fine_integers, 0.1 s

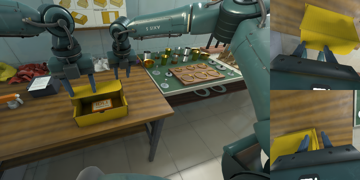R 557 -120 147, 22 0 -98, -3 -100 -1, 41. L 453 43 184, 0 0 -100, -3 -100 0, 62. Base. Camera 110 -28 439, 72 -25 -64, -33 -95 0
55724,-11962,14727,-31176,493,-3411,4141,45260,4316,18376,-31410,439,-39,6189,0,0,0

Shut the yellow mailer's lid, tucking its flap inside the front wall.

56866,-8536,13952,-31317,501,-1048,7491,45263,4325,18334,-31414,440,-27,6192,2,0,0
